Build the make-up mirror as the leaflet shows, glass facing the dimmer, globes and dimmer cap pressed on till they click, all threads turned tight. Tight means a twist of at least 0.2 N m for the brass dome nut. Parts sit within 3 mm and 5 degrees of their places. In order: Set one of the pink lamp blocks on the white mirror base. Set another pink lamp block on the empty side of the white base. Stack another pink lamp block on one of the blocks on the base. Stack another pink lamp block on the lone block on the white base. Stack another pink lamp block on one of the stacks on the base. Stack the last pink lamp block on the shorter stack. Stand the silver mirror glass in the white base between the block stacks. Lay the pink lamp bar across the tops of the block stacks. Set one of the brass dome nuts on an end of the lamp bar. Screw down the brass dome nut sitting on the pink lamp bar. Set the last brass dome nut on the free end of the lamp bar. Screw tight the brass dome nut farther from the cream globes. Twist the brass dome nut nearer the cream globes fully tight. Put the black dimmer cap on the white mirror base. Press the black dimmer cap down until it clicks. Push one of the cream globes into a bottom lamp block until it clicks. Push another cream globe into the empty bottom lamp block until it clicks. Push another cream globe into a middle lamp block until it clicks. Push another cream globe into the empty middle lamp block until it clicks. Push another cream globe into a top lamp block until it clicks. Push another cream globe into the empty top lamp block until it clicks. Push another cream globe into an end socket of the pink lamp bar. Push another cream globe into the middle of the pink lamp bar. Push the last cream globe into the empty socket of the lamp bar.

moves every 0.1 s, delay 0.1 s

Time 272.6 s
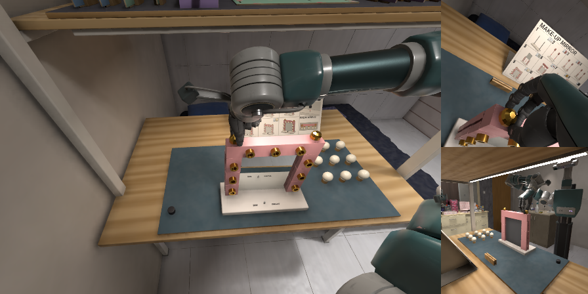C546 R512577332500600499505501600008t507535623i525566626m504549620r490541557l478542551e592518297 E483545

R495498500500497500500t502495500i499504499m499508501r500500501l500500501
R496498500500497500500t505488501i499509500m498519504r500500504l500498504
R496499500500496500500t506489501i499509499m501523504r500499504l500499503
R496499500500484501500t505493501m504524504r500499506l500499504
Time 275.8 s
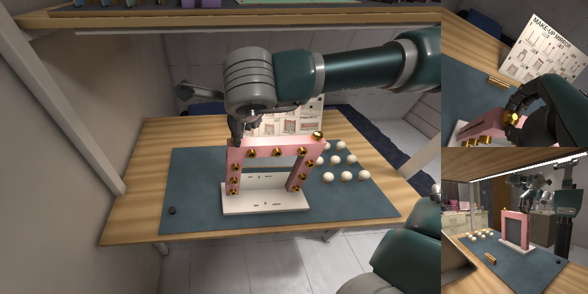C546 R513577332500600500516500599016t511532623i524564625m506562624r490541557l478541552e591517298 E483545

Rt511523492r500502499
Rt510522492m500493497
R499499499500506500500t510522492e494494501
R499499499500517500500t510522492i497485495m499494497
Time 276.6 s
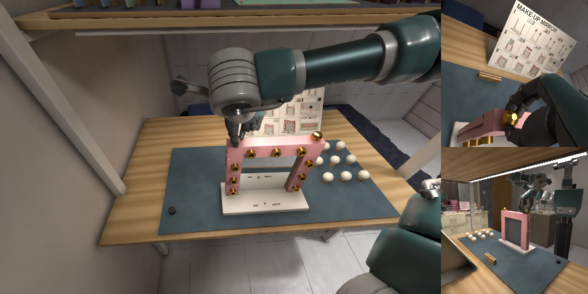C546 R512577332500600500535500594016t511532624i524563626m506562624r490543555l478542551e585513301 E483545

hold
R498498500500507500500t514525490i497484494
R498498500500518500500t514524491
R498499500500520500500
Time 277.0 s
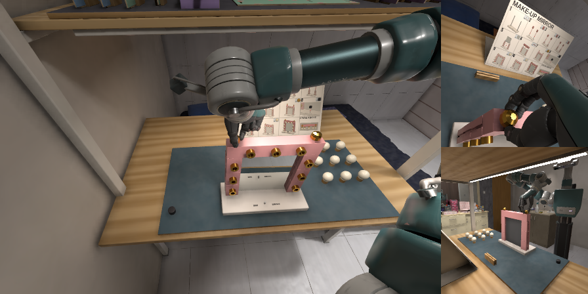C546 R512577332500600500541500591015t511532624i524563626m506561624r490543555l478542551e584513301 E483545

R498498500500512500500
hold
hold
R498498500500512500500t515524490m500495498e489493501
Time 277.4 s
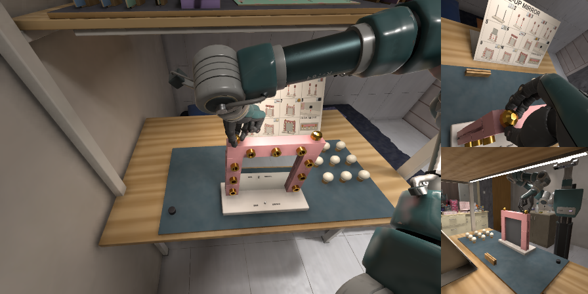C546 R512577332500600500554500584015t511532624i524563625m506561624r490543555l478542551e579511303 E483545

R498498500500522500500
R498498501500518499500
hold
hold
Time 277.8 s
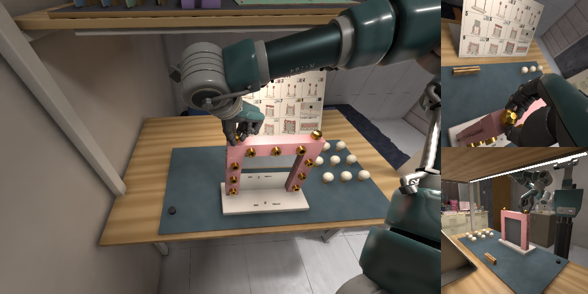C546 R513577333500600500570500572014t512533623i524564626m506560623r490543555l478542551e574508304 E483545

Rt516524490i497482493
Rt512519494i497486496m500497499
Rt504506499i499495499m500499500
Rt500499500i500501500m500501500
R498497500t500499500i500501500m500502500
Rt501499500i500502500m500503500
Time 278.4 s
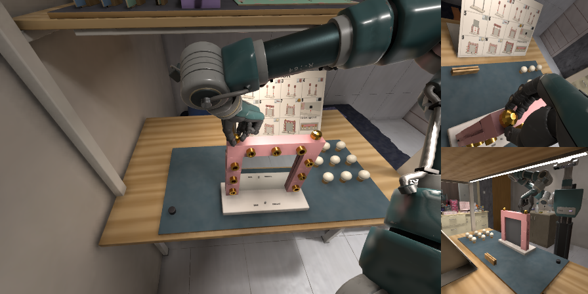C546 R513577333500600500570500571016t511531624i524564626m506560624r490543555l478542551e573508304 E483545

Rt502500499i500503500m500502500
R500498499t503498499i500506500m500505500r500499501l500499501
R500496498500498500500t505494500i499507500m500510501r500499502
R500494498500494500500t506494500i499505500r500498506l501498505
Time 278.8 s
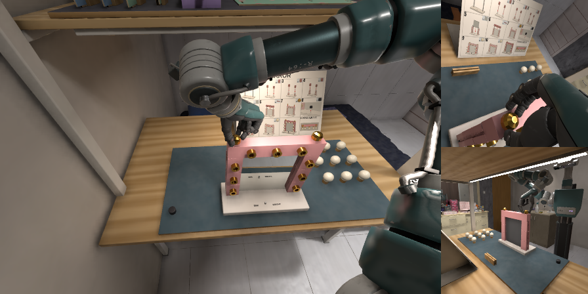C546 R512576333500600500570500571027t511525624i524569626m506565624r490543556l478541551e574508303 E483545

R500488498499481500500m500505501r500499504l501499504
R500483498499467500500t501499500r500498507
R502482497500455501500l501499503e548519480
R504485497500448501500r500499505e555530476
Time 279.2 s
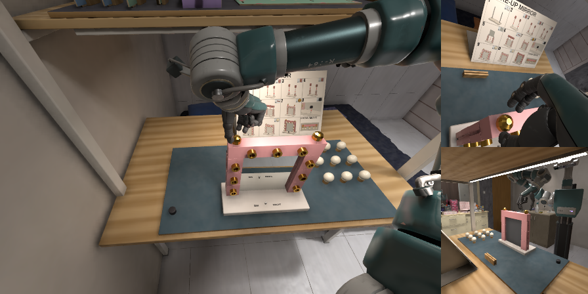C546 R513571332500600499542501591037t516520624i524573626m506573625r490541562l479540556e587512298 E483545

R506489498500445500500l500499503e555540475
R506493499501446500500e548545477
R505497499501453500500e537540481
R504499499501463500500l500501501e525530485
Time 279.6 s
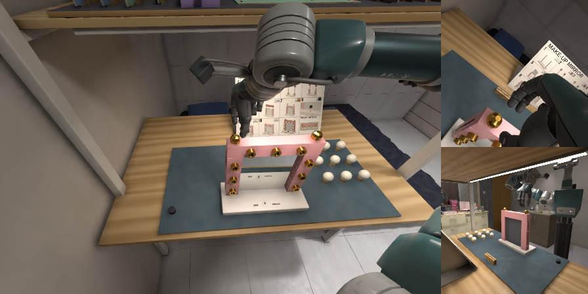C546 R514566332500600499475501597037t515521624i524573626m506572625r490540566l479539559e602524291 E483545

R502500499500478500500
hold
hold
hold
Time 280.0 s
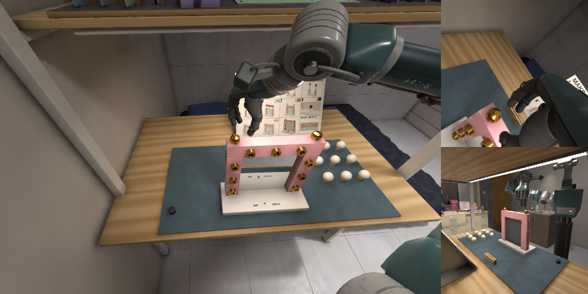C546 R516566332500600499443500582036t515521624i524573626m506572625r490540566l478539560e608531288 E483545

B500499500
B498495500
B495486500
B491476500
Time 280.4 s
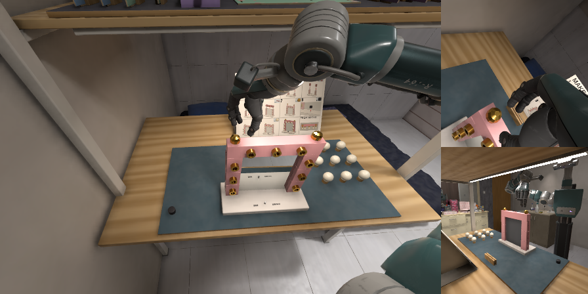C546 R516566332500600499444501583036t515521624i524573626m506572625r490540566l478539560e610531287 E483545

B488467500
B485460500
B483455500
B482453500
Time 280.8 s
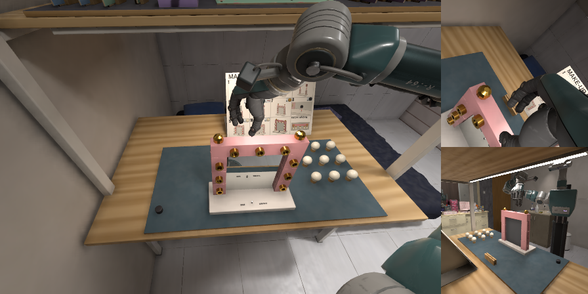C546 R517566332500600499444500583036t515521624i524573626m506572625r490540566l478539560e611532287 E483545

B482453500
B483455500
B485460500
B488467500
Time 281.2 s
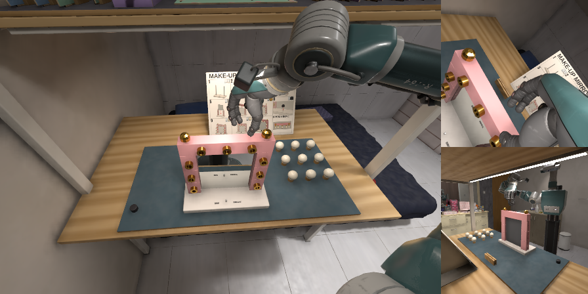C546 R516566332500600499444500583036t515521624i524573626m506572625r490540566l478539560e608531288 E483545

B491475500
B494484500
B497493500
hold
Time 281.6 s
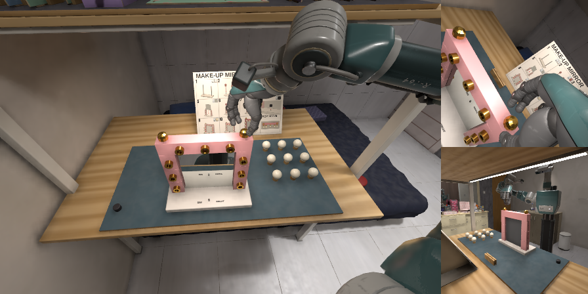C546 R515566332500600499444500583036t515521624i524573626m506572625r490540566l478539560e607531288 E483545

hold
hold
hold
hold
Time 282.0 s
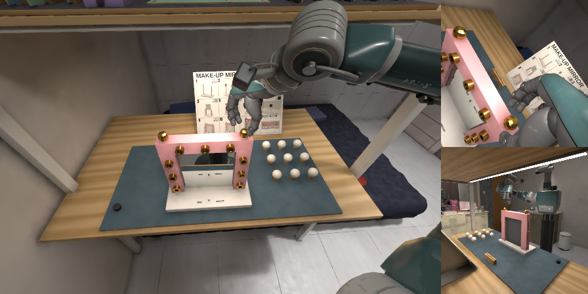C546 R516566332500600499444501583036t515521624i524573626m506572625r490540566l478539560e608531288 E483545

hold
hold
hold
R501504504500498500500i500498499
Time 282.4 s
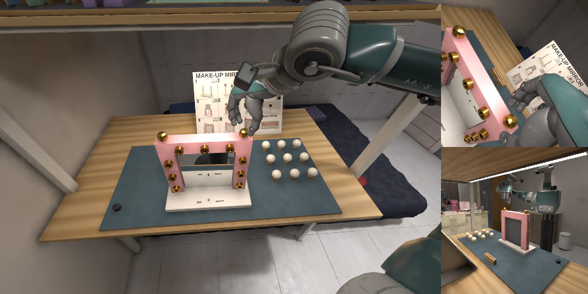C546 R516566332500600499444500583036t515521624i524573626m506572625r490540566l478539560e608531288 E483545

R504509509500497500500t500506499i500495499m500497499r500500499l500500499
R505513513501496500500t500501501i500499500m500498500r499500500l501500500
R504514512501496500500t500505500i500498500m500498500
R502515506t501512498i499494499m500494499r500500498l500500498
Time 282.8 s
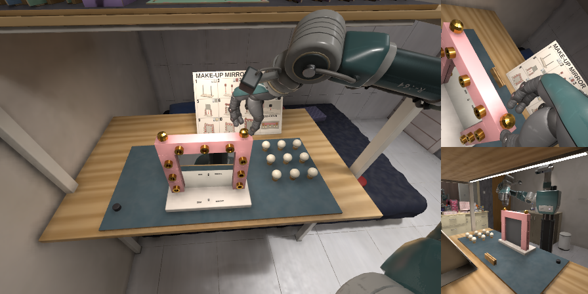C546 R517569336500600500441500580031t515524624i524569625m506571625r490540566l479539559e609534288 E483545

R501514501t500499500i500501500m500501500r501500500l500499500
R500511498
R499507498r500500501l500500501
hold
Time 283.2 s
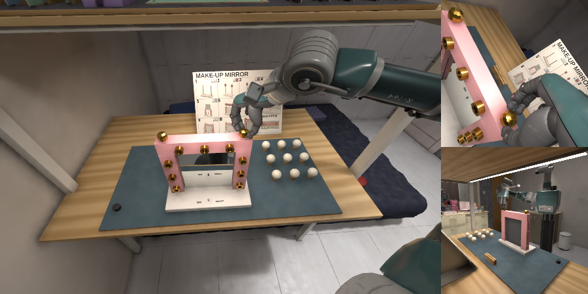C546 R518576338500600500439500579030t515525624i523570625m506570625r491540566l479539559e610537288 E483545

R499500499
hold
hold
R499499498500502500500t500506500i500495500m500495500
R498499498500503500500t500510500i500489500m500490500
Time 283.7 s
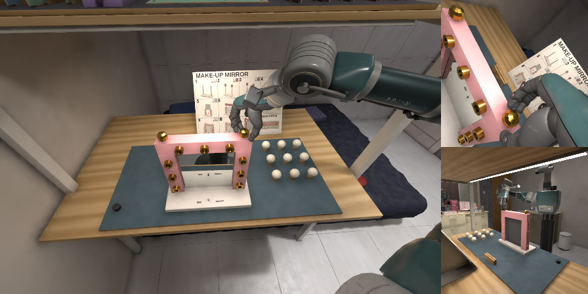C546 R518576338500600500440500580032t515524624i524570625m506571625r490540566l478539559e610537288 E483545

R498499499500503500500t500505500i500498500m500498500
R499499499501503500500t501517495i499493497m500494497r500501498l501500498
R500500498500503500500t503529488i498487495m500488494r500500497
R499499499500505500500t505537482i498482493m499483492l501500497
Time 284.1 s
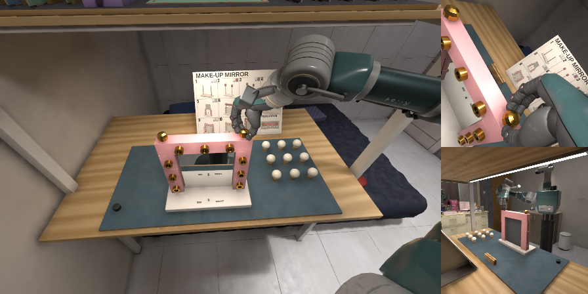C546 R518576338500600500443500582020t515531624i523565625m506566624r490540565l479539558e609536288 E483545

R499499500500516500500t504534484r500500497
R499499500501526500500t504535483i497481493m499483492r500500497l501500498e490486507
R499499500501521500500m500483493l500500498
Rt507534483i497483494r500500497l500500498
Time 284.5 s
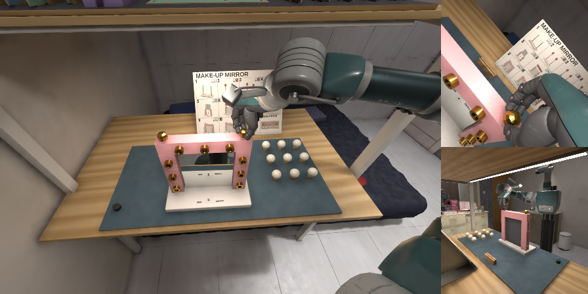C546 R518577338500600500466500594016t512532623i524562624m505565624r490540561l479539555e607532291 E483545

Rt509535483i497485495l500500498
hold
R500499500500503500500t509535483m500482492r500501498l500501498
R500499500500517500500
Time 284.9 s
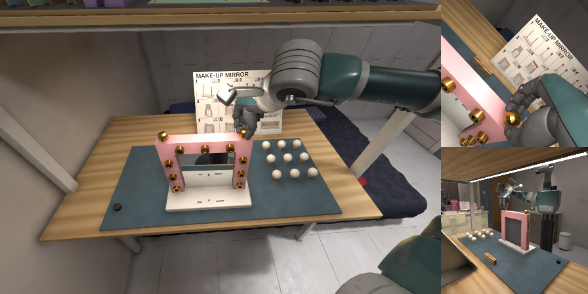C546 R518577338499600500468500595017t512532623i524563625m506565624r491540559l479539553e606532291 E483545

R500499501500529500500t509534484
R500499501500523499500t510533484r499501498l500501499
R501499500500511499500
Rt513532485i498488495m498483493r499501499l500501499
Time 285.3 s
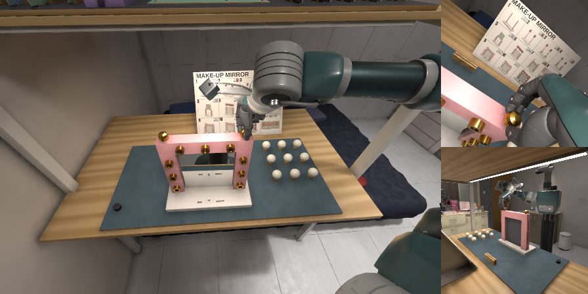C546 R518577338500600500495500600016t510532623i524561624m507566624r490541556l478541552e601527295 E483545

Rt513532486r500502499
R502499500500503500500t513531486m499484493
R501499500500517500500e487487506
R500499501500530500500
